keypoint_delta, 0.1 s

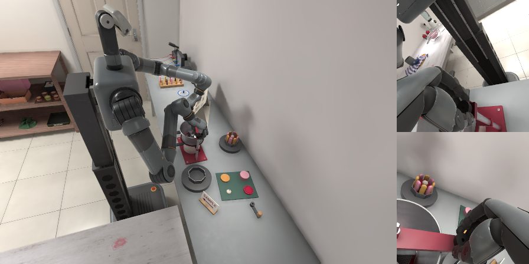R 67 782 818, 1 100 0, 99 0 -14, 20, tips 17 29 124, 25 64 125, 6 65 124, -14 59 121. L 2 781 1019, 0 100 2, 69 -1 73, 19, tips 17 -30 123, 25 -65 125, 6 -66 125, -14 -60 121. Base. Camera 1023, 6 68 73, 100 -8 0

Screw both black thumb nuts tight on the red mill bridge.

R501499503496500505503500494t500500499i500501500m500501500r500501500 L501500501505501498492500499t500501500i500500500m500500500r500499500 B500500500
